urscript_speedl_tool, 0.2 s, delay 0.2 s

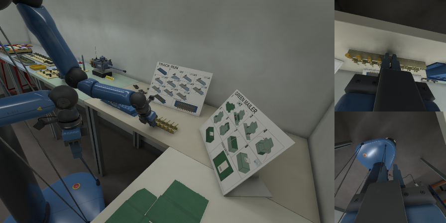R -293 459 453, 0 100 0, 44 0 -90, 18. L -35 523 770, 30 85 43, -83 0 56, 8. Base. Camera 547, 5 49 87, 100 -9 0

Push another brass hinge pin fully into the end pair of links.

speedl(in_tool([0.000, 0.000, 0.000, 0.00, 0.00, 0.00]), a=5) # right
rq_move(206) # right
speedl(in_tool([-0.051, 0.021, -0.092, 0.00, 0.00, 0.00]), a=5) # left
rq_move(254) # left
set_base([0.000, 0.000, 0.00])
